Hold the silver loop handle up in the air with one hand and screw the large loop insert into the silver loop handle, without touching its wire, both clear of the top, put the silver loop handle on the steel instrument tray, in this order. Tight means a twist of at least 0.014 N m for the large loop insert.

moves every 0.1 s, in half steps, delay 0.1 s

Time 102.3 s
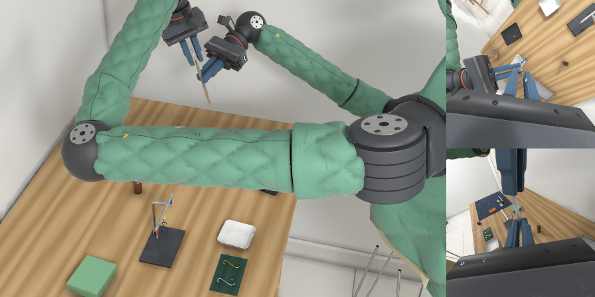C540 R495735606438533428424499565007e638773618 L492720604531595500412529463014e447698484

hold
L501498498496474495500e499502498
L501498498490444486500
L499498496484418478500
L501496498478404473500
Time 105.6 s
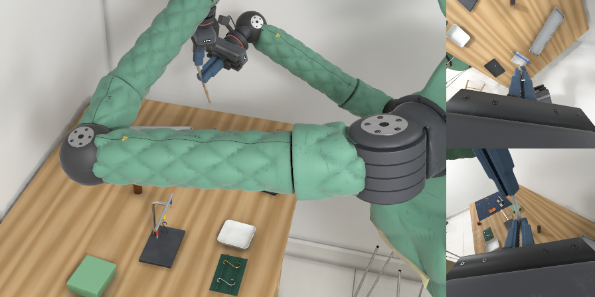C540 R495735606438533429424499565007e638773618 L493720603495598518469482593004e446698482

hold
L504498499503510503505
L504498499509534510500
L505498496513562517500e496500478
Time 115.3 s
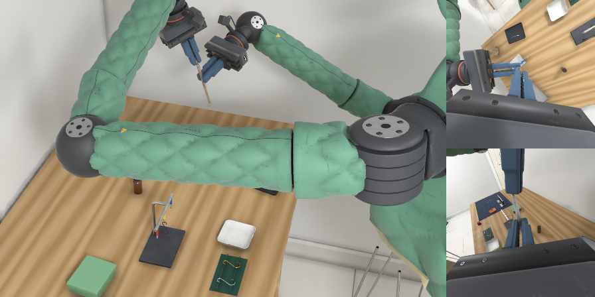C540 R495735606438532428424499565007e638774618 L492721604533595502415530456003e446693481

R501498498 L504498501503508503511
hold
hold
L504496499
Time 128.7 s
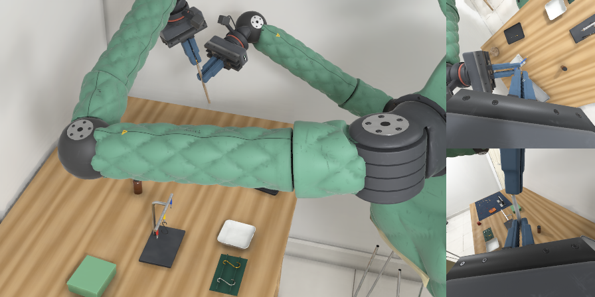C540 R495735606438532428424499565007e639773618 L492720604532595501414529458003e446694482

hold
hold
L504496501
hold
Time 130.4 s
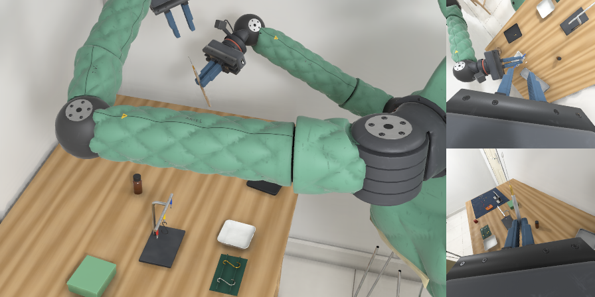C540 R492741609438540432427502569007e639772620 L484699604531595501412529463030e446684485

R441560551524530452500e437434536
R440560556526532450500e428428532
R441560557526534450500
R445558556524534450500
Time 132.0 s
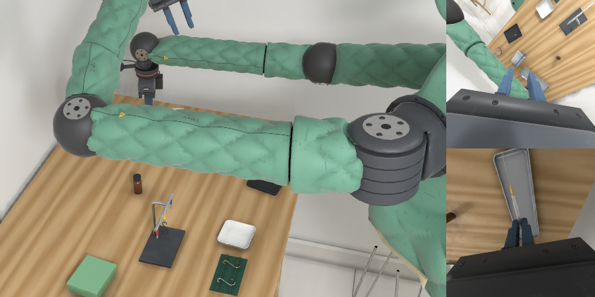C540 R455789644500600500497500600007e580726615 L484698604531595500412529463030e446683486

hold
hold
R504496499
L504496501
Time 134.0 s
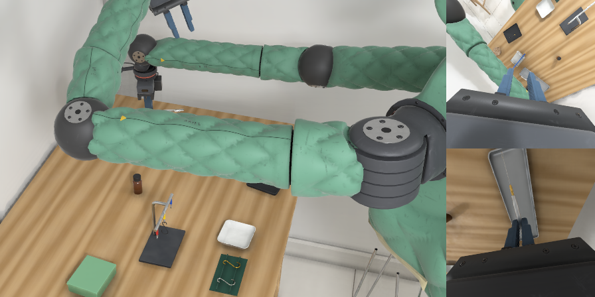C540 R455792646504600500498500600007e577726612 L484701604531595501412529463030e446685485

R503550497e467528470 L502550499e502554508
R505544496e467528472 L504548499e502556508
R505534496e470524473 L506536498e503548510
R506530498e470520473 L506532498e503544510
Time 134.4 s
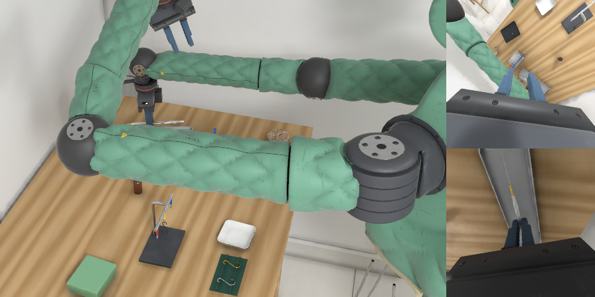C540 R455803646504600500498500600007e576736611 L484712605531595501412529463030e446695485

R506530498e467520472 L504530499e503544510
R504532499e467518472 L504532499e503544510
R503536497e467520472 L504536501e503546510
R503530497e468520475 L502532499e503544510
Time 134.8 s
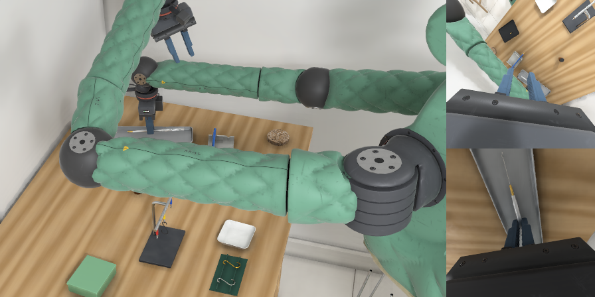C540 R455811646504600500498500600007e576743611 L484719604531595501412529463030e446702485

R503516497e471514479 L502518499e503534512
hold
R506496498 L506496500
hold
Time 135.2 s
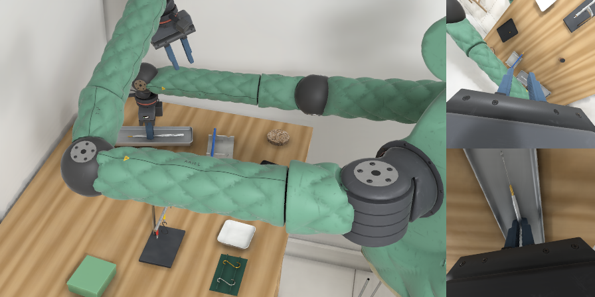C540 R455814645504600500498500600007e577750612 L484723604531595500412529463030e446708486

hold
hold
R504498499
R504500501499500498500
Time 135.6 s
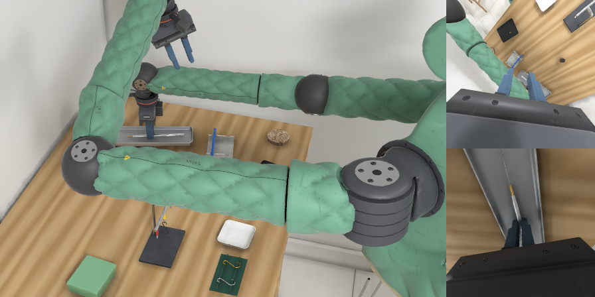C540 R455814645504600500498500600007e577749612 L484723604531595501412529463030e446708486

hold
R506494498500500500500
hold
hold
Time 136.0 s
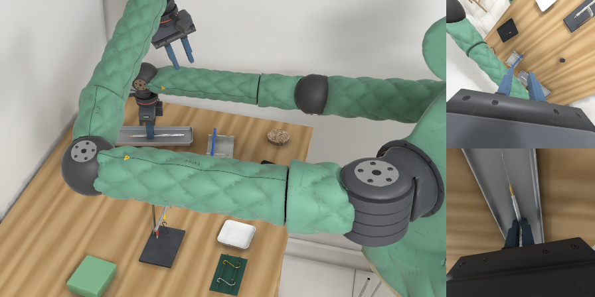C540 R456814646504600500498500600007e576749612 L484723604531595500412529463030e446708486

hold
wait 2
R503496497500500500517
hold
R504494499
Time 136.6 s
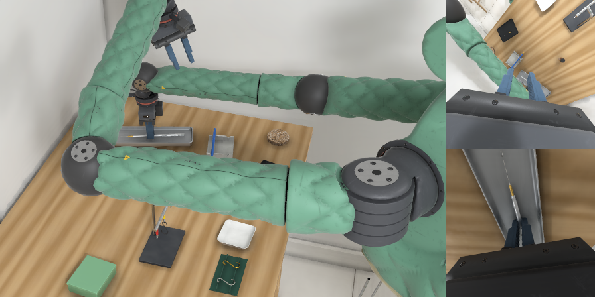C540 R455814646504600500498500600007e576749612 L484723605531595500412529463030e446708486

hold
hold
R503488497
R503474497
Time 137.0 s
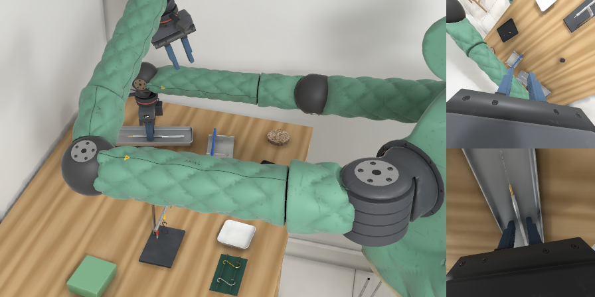C540 R455814646505600500498500600024e576749612 L484723605531595500412529463030e446708486

R504452499
R506434500
R504424499
R504424499
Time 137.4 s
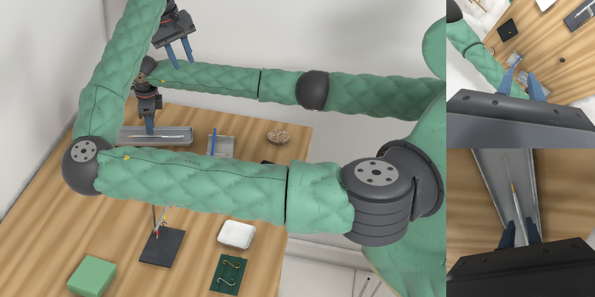C540 R455808646504600500498500600024e577746614 L484723605531595500412529463030e446708486

R503438497
R504456499
R504476499
hold
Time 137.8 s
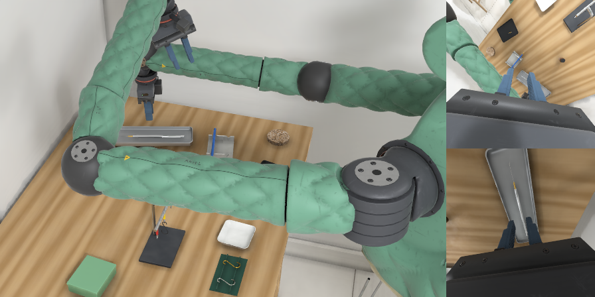C540 R455794646504600500498500600024e578742618 L484723604531595501412529463030e446708486

hold
hold
L504496499
hold
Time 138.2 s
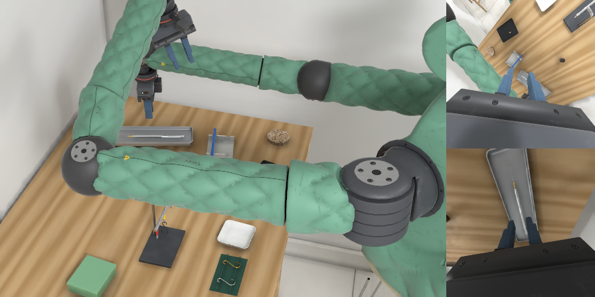C540 R455793646504600500498500600024e578741618 L484723605531595500412529463030e446708486

hold
R504496499
hold
hold
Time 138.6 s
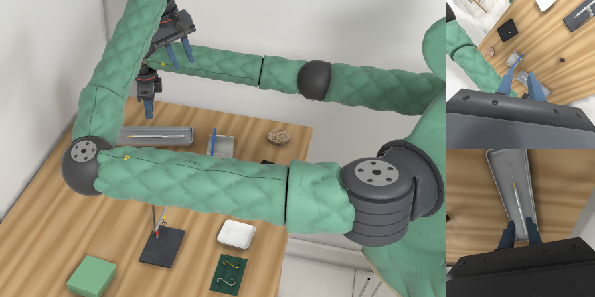C540 R455793646505600500498500600024e578741618 L484723604531595500412529463030e446708486

done
